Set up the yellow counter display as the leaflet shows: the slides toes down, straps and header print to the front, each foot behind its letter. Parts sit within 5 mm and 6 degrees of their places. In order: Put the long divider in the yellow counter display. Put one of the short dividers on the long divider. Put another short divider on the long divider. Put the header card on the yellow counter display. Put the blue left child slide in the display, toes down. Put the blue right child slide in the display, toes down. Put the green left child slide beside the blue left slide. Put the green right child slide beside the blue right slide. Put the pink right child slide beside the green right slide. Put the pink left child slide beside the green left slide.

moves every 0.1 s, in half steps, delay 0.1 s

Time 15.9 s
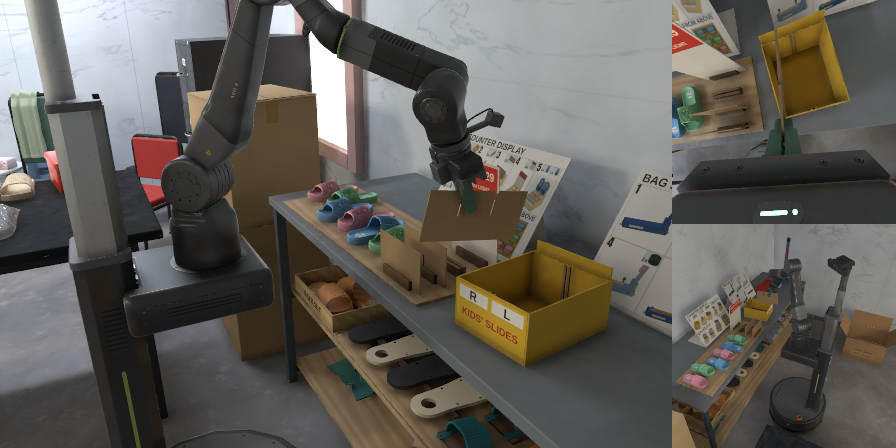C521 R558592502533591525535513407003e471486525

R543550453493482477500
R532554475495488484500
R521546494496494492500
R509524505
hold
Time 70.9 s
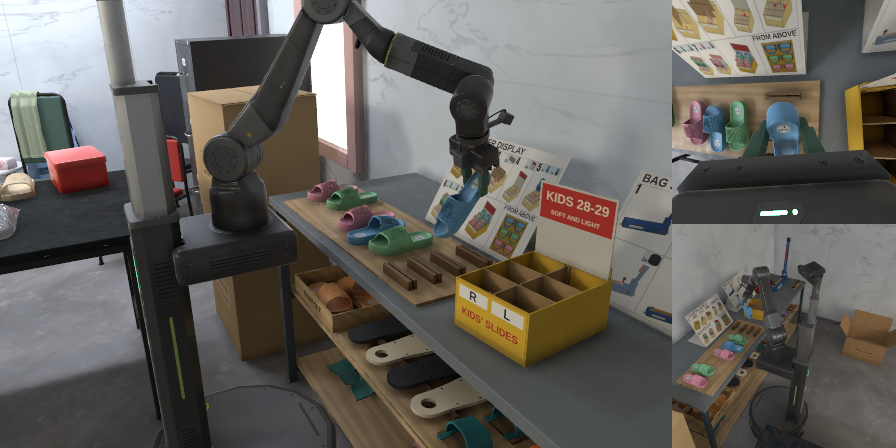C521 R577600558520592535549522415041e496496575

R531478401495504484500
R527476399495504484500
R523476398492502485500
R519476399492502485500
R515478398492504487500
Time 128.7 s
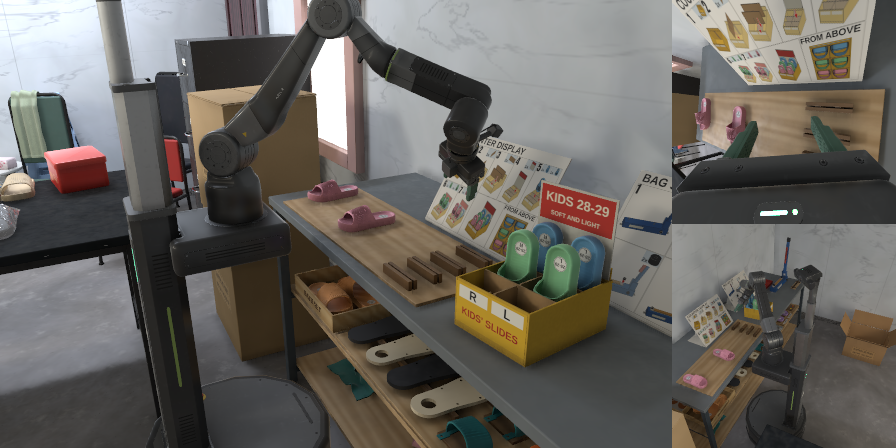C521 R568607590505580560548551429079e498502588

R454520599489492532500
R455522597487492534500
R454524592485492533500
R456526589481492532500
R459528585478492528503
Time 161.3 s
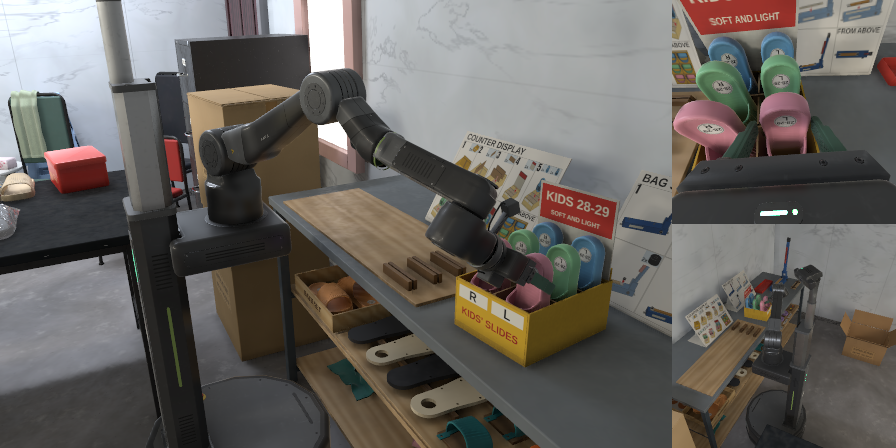C521 R583621488572559536547497412076e493537535

R477444501497496508500
R484450511494492513500
R488456523489490522500
R491462528484490528500
R492460529481490532500
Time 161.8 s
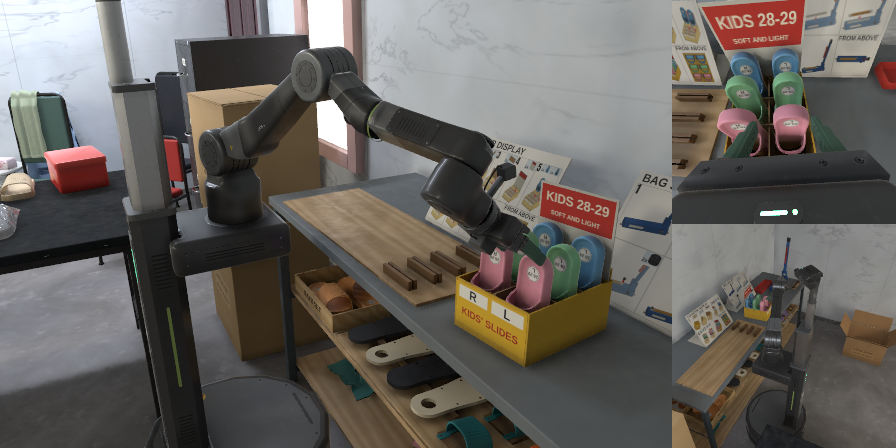C521 R578607490562570535552498415076e492527541

R489458526481492532500
R489454522480494529500
R488450517480496527500
R489454513482500521500
R491462509487500515500
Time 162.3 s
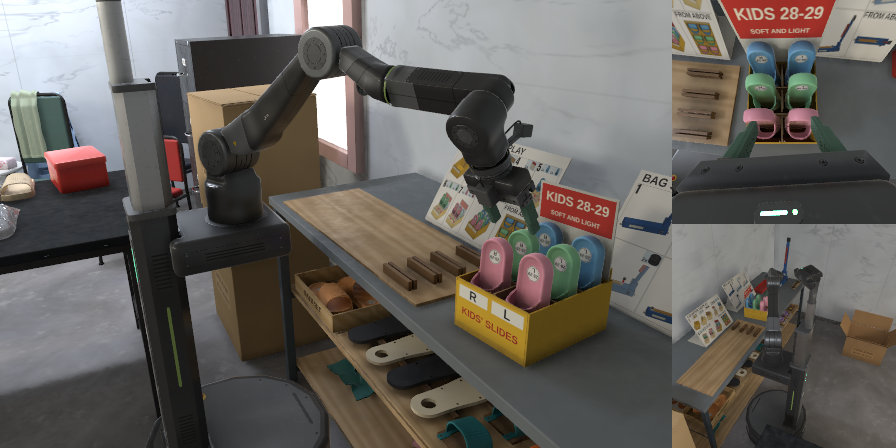C521 R576595496538590523557497418076e495518552

R494478504493500508500
R497492501
hold
hold
hold
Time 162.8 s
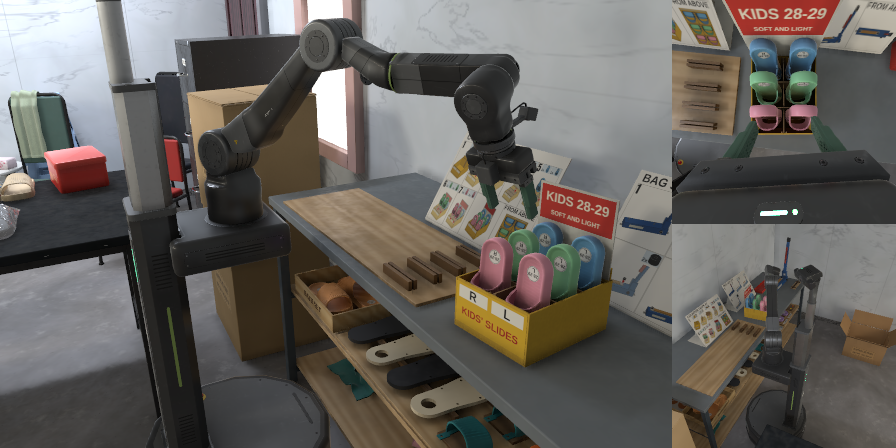C521 R575591497533592519557497418076e495517554

hold
hold
hold
hold
hold
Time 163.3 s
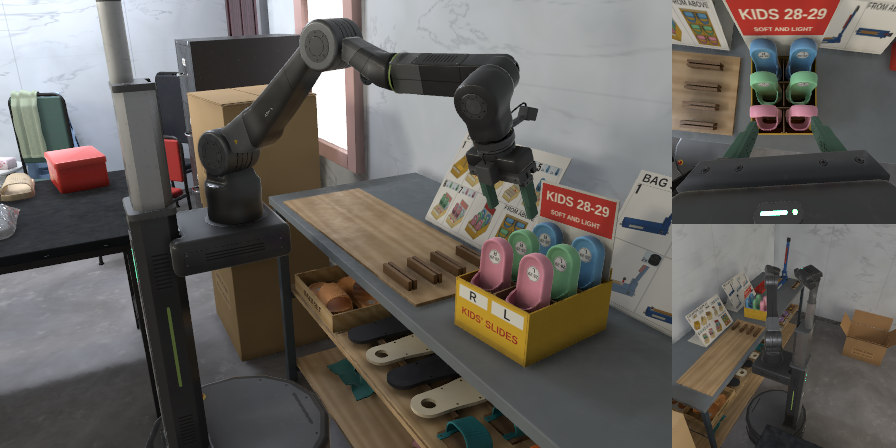C521 R575591497533592519557497418076e495517554

hold
hold
hold
hold
hold
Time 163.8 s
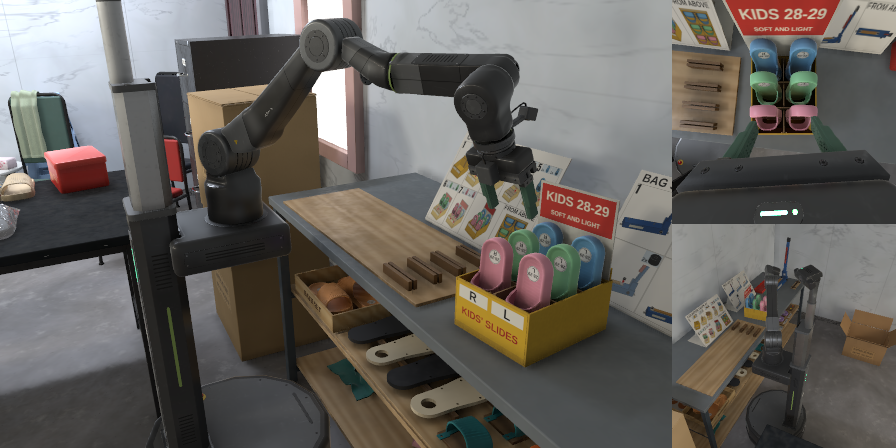C521 R575591497533592519557497418076e495517554

done
